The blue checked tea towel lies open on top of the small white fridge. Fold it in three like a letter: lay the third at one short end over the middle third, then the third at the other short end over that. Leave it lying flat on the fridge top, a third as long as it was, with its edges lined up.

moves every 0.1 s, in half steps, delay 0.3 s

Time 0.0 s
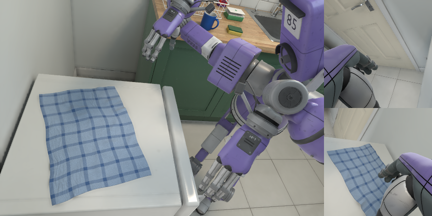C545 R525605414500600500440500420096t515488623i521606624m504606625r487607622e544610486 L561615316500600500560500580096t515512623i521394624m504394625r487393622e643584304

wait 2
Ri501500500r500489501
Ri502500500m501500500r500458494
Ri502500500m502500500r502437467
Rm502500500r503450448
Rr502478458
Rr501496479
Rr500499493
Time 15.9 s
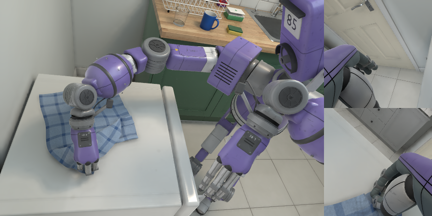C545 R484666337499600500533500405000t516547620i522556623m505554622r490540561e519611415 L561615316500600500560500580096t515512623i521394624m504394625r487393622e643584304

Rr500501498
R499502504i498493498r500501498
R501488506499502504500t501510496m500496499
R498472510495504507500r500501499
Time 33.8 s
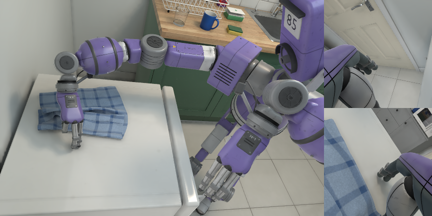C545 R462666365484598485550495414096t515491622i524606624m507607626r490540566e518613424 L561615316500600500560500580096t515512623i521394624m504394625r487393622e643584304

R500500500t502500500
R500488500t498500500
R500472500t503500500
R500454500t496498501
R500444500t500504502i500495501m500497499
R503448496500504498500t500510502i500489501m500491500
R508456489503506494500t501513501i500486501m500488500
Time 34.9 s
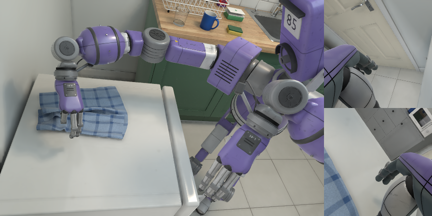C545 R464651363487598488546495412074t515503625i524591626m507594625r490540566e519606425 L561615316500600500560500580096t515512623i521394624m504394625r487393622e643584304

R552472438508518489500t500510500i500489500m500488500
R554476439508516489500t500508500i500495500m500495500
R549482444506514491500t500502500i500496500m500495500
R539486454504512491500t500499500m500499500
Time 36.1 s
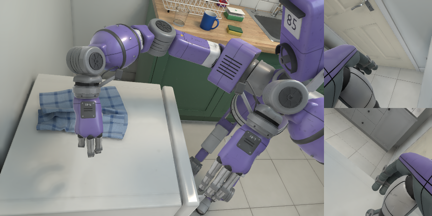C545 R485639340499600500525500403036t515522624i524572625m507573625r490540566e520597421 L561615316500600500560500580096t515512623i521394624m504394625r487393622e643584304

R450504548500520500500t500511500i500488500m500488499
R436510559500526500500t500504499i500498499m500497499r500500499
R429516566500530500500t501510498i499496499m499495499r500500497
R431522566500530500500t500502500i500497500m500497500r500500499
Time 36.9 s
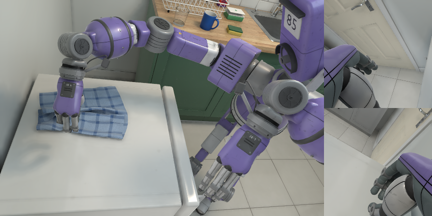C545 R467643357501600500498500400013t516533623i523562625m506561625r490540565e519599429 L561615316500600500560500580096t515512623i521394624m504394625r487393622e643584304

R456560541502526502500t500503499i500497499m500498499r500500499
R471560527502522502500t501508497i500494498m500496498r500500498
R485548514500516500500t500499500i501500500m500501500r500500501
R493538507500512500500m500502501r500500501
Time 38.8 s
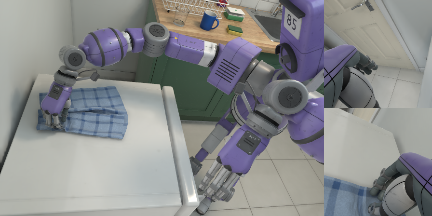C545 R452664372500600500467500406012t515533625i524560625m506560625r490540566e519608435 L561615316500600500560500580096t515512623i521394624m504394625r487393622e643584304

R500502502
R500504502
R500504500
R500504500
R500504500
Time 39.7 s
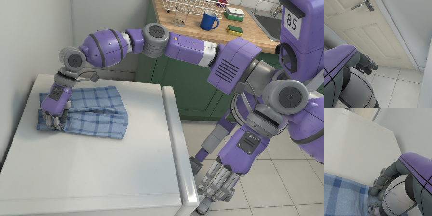C545 R452666372500600500467500406012t515533625i524560625m506560625r490540566e519608435 L561615316500600500560500580096t515512623i521394624m504394625r487393622e643584304

R500504500
hold
R500506500
Rt500499499
hold
Ri499501500
Rt499499500
Rt500502500i499499500m500499500
Rt501507498i500497499m500497499r500500498
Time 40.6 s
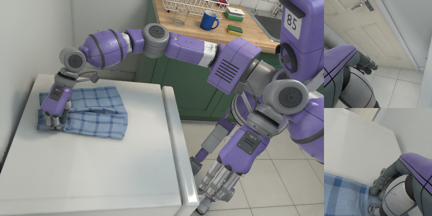C545 R452666372500600500467500406012t515533624i524560625m506560625r490540566e519608434 L561615316500600500560500580096t515512623i521394624m504394625r487393622e643584304

R500506500t501513496i499494498m500494498r500500497
R501506496r500500497
R504504491500496500500t501506499m500498499r500500497
R509502483500492500500t500501500i500499500r500500497
R513502474500488500500t500499501i501500501m500501501r500500497
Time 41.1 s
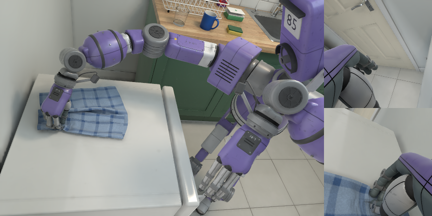C545 R452666371500600500467500406000t516542621i522555623m506555623r490540563e519609434 L561615316500600500560500580096t515512623i521394624m504394625r487393622e643584304

R516502470500486500500t500497501i501501501m500501501r500501497
R516504470500486500500t500496501i501502501m500502501
R518504469500486500500t500496501r500501499
R518504469500486500500t500496501m500502501r500500501
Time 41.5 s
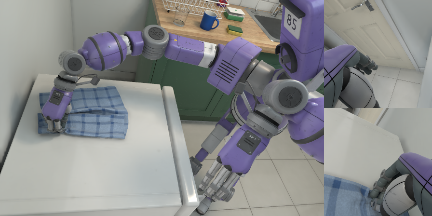C545 R454666367500600499473499404000t515542622i523554623m506555623r490540560e518609432 L561615316500600500560500580096t515512623i521394624m504394625r487393622e643584304

R520504467502484500500i500503501r500500502
R520504469502486500500t500497501r500500503
R522504469500486500500r500500503
R522504471500486500500t500497501r500499503
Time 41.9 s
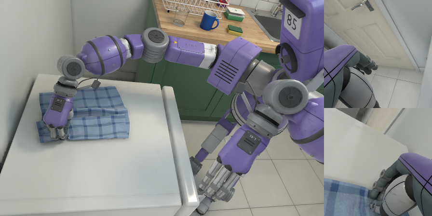C545 R458666360500600500484500401002t515538623i523555624m506556624r490541559e518609427 L561615316500600500560500580096t515512623i521394624m504394625r487393622e643584304

R524504472500484498500i501503501
R521504473500486498500
R516504479500490500500r500500501
R513504484500492500500
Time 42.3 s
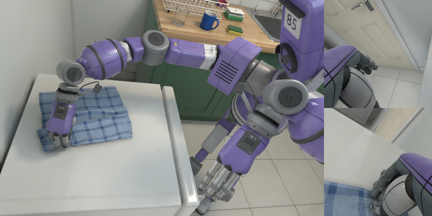C545 R462666354500600500494500400005t515536623i523556624m506556624r490540563e519609423 L561615316500600500560500580096t515512623i521394624m504394625r487393622e643584304

R510504492m500502501r500500501
hold
hold
R500506500m500501501
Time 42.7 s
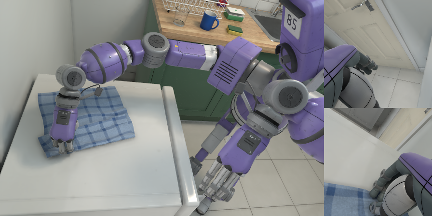C545 R465666351500600500500500400006t515536623i523556624m506557624r490540564e519610421 L561615316500600500560500580096t515512623i521394624m504394625r487393622e643584304

hold
R500500500
R500492500
R500488500500496502500i500501501r500500501
R500488502499492504500t500499501
R499488504499484506500t500498501i500502500m500503500r500500502
R499488504498478510500i500502500r500500501
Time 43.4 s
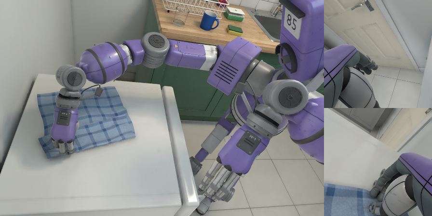C545 R465665350500600500500500400008t515535624i524558625m506558625r490540564e519609421 L561615316500600500560500580096t515512623i521394624m504394625r487393622e643584304

R499492506496474511500
R496494509496472511500
R496500511498472512500
R498506510498472512500
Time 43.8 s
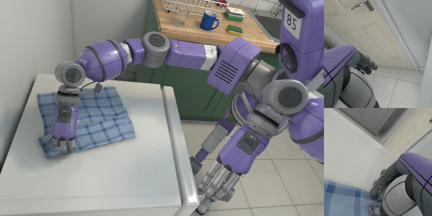C545 R465663351494600498513499401012t515534624i524560625m506560625r490540566e519609420 L561615316500600500560500580096t515512623i521394624m504394625r487393622e643584304

R499510508498474512500
R499510504498478510500
R500510502499482508500
R500508502499486506500
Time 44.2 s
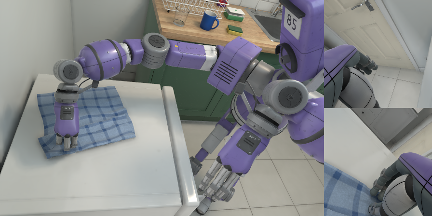C545 R464663353487599495531499405012t515533624i524560625m506561625r490540566e519610419 L561615316500600500560500580096t515512623i521394624m504394625r487393622e643584304

R500504502499492504500
R500502500500496502500
hold
hold
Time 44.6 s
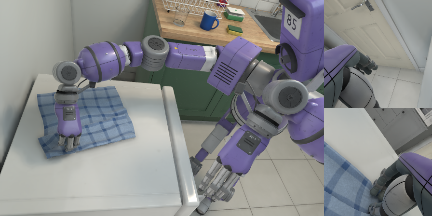C545 R464665353482598491544500410012t515533624i524560625m506561625r490540566e519611418 L561615316500600500560500580096t515512623i521394624m504394625r487393622e643584304

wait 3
R502502500500502500500
hold
R500502502
R500502500
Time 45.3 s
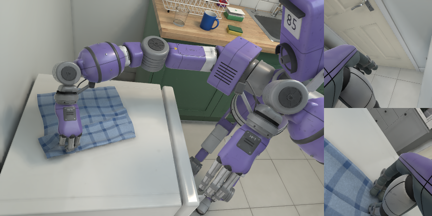C545 R464665353482598491545500411012t515533624i524560625m506561625r490540566e519611418 L561615316500600500560500580096t515512623i521394624m504394625r487393622e643584304

R500504500t500497500i500503500m500503500
R497504504i500504500
R497504506t500495500i500507500m500504500
R497504506i500507500m500504500
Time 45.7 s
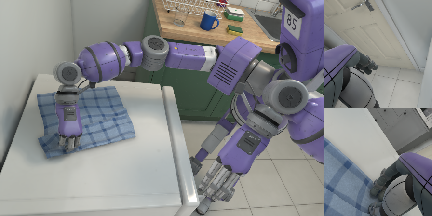C545 R464665354482598491544500410012t515533624i524560625m506561625r490540566e519611419 L561615316500600500560500580096t515512623i521394624m504394625r487393622e643584304

R497504508t500496500i500508501m500504500
R497502508t500496500i501508501m500504500
R497504508t501495500i501509501m500504500
R497504506t501495500i501509500m500504500
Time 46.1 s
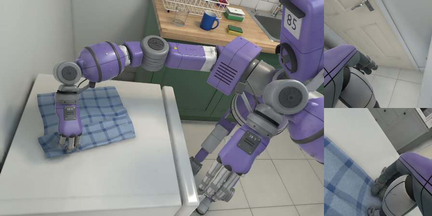C545 R464666354482598491544500410021t515529624i523565625m506565625r490540566e519612419 L561615316500600500560500580096t515512623i521394624m504394625r487393622e643584304

R497504506t500496500i500508500m500504500
R497504506t500495500i500508500m500505500
R497504508t500495500i500507500m500505500
R497504508t500494500i500507500m500505500
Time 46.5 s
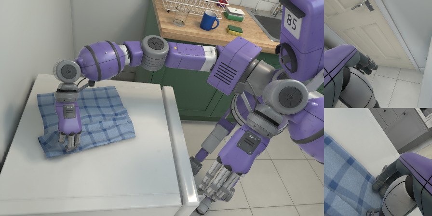C545 R463665356482598490544499410033t515524624i524572625m506570625r490540566e519612419 L561615316500600500560500580096t515512623i521394624m504394625r487393622e643584304

R497502506t500495500i501507500m500504500
R497502506t500495500i501507500m500504500
R495504505t500495500i501506500m500505500
R497504508t500495500i500505500m500505500
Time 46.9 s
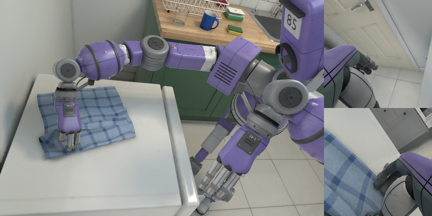C545 R462666357482598490544499410047t515517624i523581625m506577625r490540566e519612420 L561615316500600500560500580096t515512623i521394624m504394625r487393622e643584304

R497502506t500495500i500505500m500505500
R497502508t500495500i500505500m500504500
R497504506t500495500i500504500m500505500
R497504508t500495500i500504500m500505500
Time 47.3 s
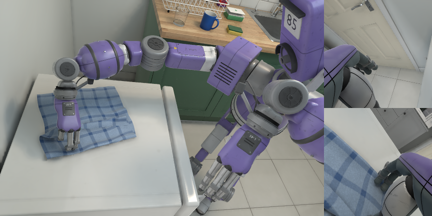C545 R462666358482598490544499410057t515512624i524587625m506582625r490540566e519612420 L561615316500600500560500580096t515512623i521394624m504394625r487393622e643584304

R497502508t500494500i500504500m500505500
R495502507t500494500i501504500m500504500
R495502505t500494500i501504500m500504500
R497502506t500495500i501504500m500504500
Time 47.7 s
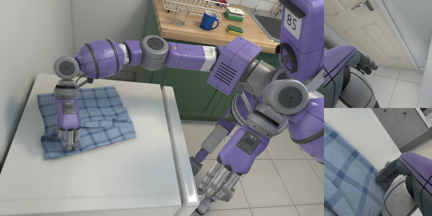C545 R461666360482598490544499410068t515507625i523592625m506588625r490540566e519612420 L561615316500600500560500580096t515512623i521394624m504394625r487393622e643584304

R497502506t501494500i500505500m500505500
R497502506t501495500m500505500
R497502506t501493499i500505500m500506500
R497502506t500494499i500504500
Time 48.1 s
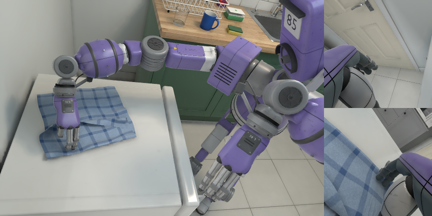C545 R460666361482598490544500410081t514500625i524597625m506593625r490540566e519612420 L561615316500600500560500580096t515512623i521394624m504394625r487393622e643584304

R497502506t500492498i500505499m500505500
R497502506t500497500m500504500
R497502506t500498499i501504498m500505500
R495502507m500504500
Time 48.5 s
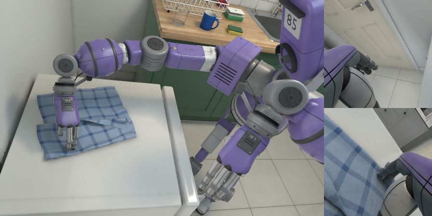C545 R460666363482598491544500410096t515491624i524605625m507600625r490540566e519612420 L561615316500600500560500580096t515512623i521394624m504394625r487393622e643584304

hold
hold
hold
Ri500502499
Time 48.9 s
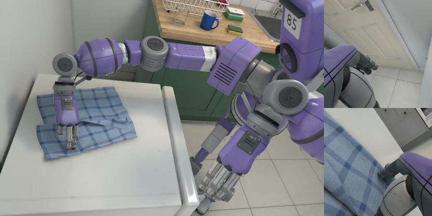C545 R459666364482598491544500410096t515488623i524607624m507605625r490540566e519613420 L561615316500600500560500580096t515512623i521394624m504394625r487393622e643584304

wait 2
R500488502
R500474502t500506502i500497501m500497500
R500460500t500512502i500491501m500492500
R502456500t500514502i500489501m500488500
R506468501i500491500m500489500
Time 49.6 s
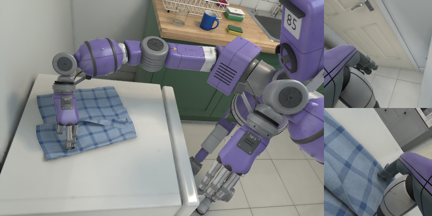C545 R459665364482598491544500410096t515488622i524605625m507606625r490540566e519611420 L561615316500600500560500580096t515512623i521394624m504394625r487393622e643584304

R515484505500502498500i500491499m500488500
R528492505503504496500i500491499m500488500
R537494509503504494500t500488498i500490500m500488500
R545496510503504492500t500488499i500488500m500488500
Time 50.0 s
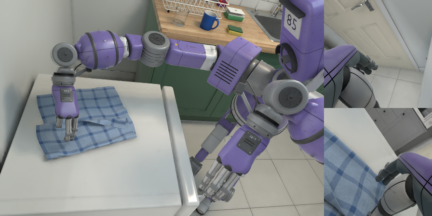C545 R459658364481598491544500410077t515502626i523593626m507595625r490540566e519608422 L561615316500600500560500580096t515512623i521394624m504394625r487393622e643584304

R545496510501506492500t500491499i500488500m500488500
R543498508501506494500i500488500m500488500
R543500510503506494500i500488500m500487500
R543500510503504492500i500488500m500489500
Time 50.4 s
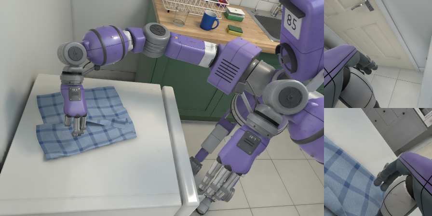C545 R467656366485599494542501409071t515494625i523580626m507580626r490540566e519606434 L561615316500600500560500580096t515512623i521394624m504394625r487393622e643584304

R543502510501504492500t500510502i500497499m500497499r500500499
R543504508501506494500t500502500i500498500m500498500r501500500
R543506510503506494500t500505500i500498500m500498500r500500501
R545508510503504492500t500507499r500500501
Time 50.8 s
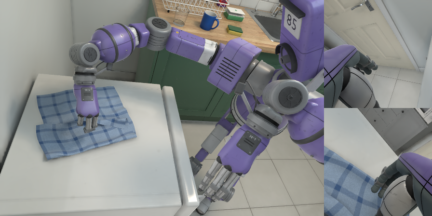C545 R476656368489599496538501407058t515492624i523565626m507564626r490540566e520606443 L561615316500600500560500580096t515512623i521394624m504394625r487393622e643584304

R543510510503504492500t500510500
R541516510503506492500t500509500
R537518507503506494500t500510500
R529522505501504494500t500511499
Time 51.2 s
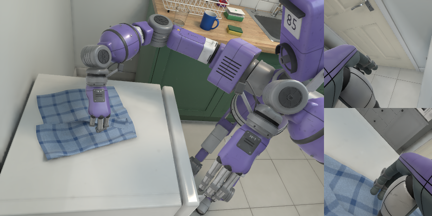C545 R485657370493600498534501406047t515500625i523562625m507561625r490540567e522606451 L561615316500600500560500580096t515512623i521394624m504394625r487393622e643584304

R521522506501504494500t500512499
R511522504t500514500
R506518501502502498500t500514500
Rt500513500
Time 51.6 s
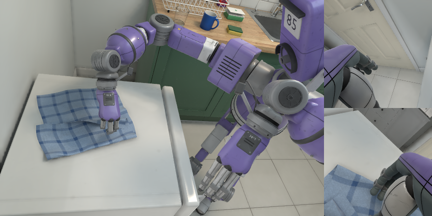C545 R493661372497600500531501405033t515513625i523561625m507561625r490540567e523607456 L561615316500600500560500580096t515512623i521394624m504394625r487393622e643584304

R500504500500500498500t500507498i500496499m500496498r500500499
R500500500t500501500i500499500m499500500
Rt500502500m500499500
Rt500510498i499497499m500497499r500500498
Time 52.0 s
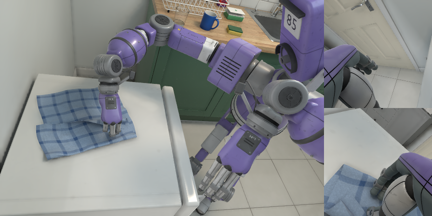C545 R495664372499600501529502404015t515531624i523561625m507561625r490540567e523608456 L561615316500600500560500580096t515512623i521394624m504394625r487393622e643584304

Rt500502500i500501500m500501500r500500501
Rr500500501
R498504498m500503501
hold
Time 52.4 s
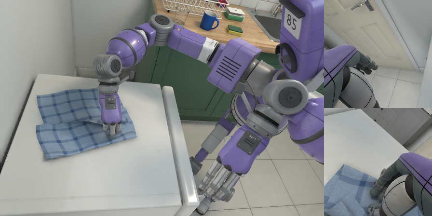C545 R495664372500600501529501404006t516537623i523558625m506557624r490540565e523608456 L561615316500600500560500580096t515512623i521394624m504394625r487393622e643584304

R500504500
R500502502t500497500i500503500m500503500
R499504504
R499504506t500494500i500505500m500505500
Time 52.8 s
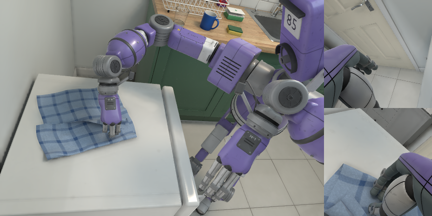C545 R495665372500600501529501404012t515534624i523560625m506560625r490540566e523608456 L561615316500600500560500580096t515512623i521394624m504394625r487393622e643584304

R499502508m500504500
R499502508t500495500i500505500m500505500
R497502508t500496500i500505500m500505500
R497502508t500495500i500507500m500505500
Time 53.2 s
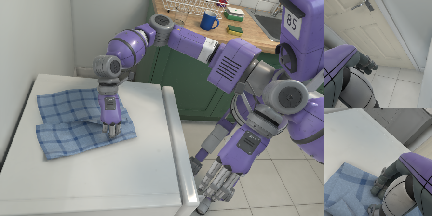C545 R495666373500600501529501404018t515530624i523563625m506564625r490540566e523608456 L561615316500600500560500580096t515512623i521394624m504394625r487393622e643584304

R499502508i501507500m500506500
R499504506t500495500i501508500m500507500
R497502506t500495501i500507501m500507501
R497502506t500493501i500509501m500508501
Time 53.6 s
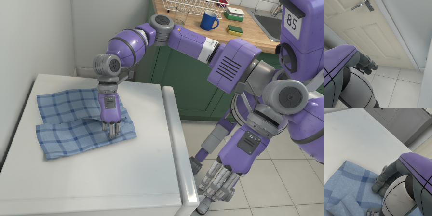C545 R494666374500600501529501404030t515525624i523570625m506570625r490540566e524609457 L561615316500600500560500580096t515512623i521394624m504394625r487393622e643584304

R499502506t500493501i500508501m500507501
R499504506t500494500i500508500m500507500
R499504506500500500500i500507499m500506500
R497502508t500495499i500507499m500507500
